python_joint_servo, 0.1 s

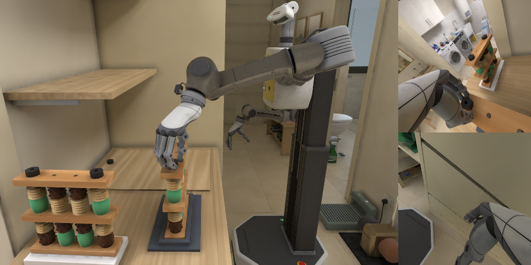R joints -34 17 -26 140 -3 -89 20, 222 -246 792, -38 0 -93, 93 2 -38, 104, tips 9 -10 133, 25 112 135, 7 113 135, -11 113 131. L joints 15 105 -31 100 65 -57 76, 525 730 1119, 0 -1 -100, -61 -79 1, 32, tips 15 -26 134, 25 -75 136, 7 -75 135, -12 -75 132. Torso joints 805. Base. Camera 446 1361 1400, 2 -95 -31, -100 -2 -1
right.servo_j([-0.587, 0.295, -0.446, 2.447, -0.051, -1.553, 0.348])
right.gripper.move(0.104)
right.move_thumb(0.009, -0.010, 0.133)
right.move_index(0.025, 0.112, 0.135)
right.move_middle(0.007, 0.113, 0.135)
right.move_ring(-0.011, 0.113, 0.131)
left.servo_j([0.256, 1.828, -0.533, 1.751, 1.132, -1.000, 1.325])
left.gripper.move(0.032)
left.move_thumb(0.015, -0.026, 0.134)
left.move_index(0.025, -0.075, 0.136)
left.move_middle(0.007, -0.075, 0.135)
left.move_ring(-0.012, -0.075, 0.132)
torso.move(0.805)
base.move(0.000, 0.000, 0.000)

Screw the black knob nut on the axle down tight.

right.servo_j([-0.586, 0.295, -0.446, 2.446, -0.051, -1.554, 0.348])
left.servo_j([0.448, 1.633, -0.543, 1.696, 0.993, -1.504, 1.686])
left.gripper.move(0.033)
left.move_thumb(0.014, -0.026, 0.134)
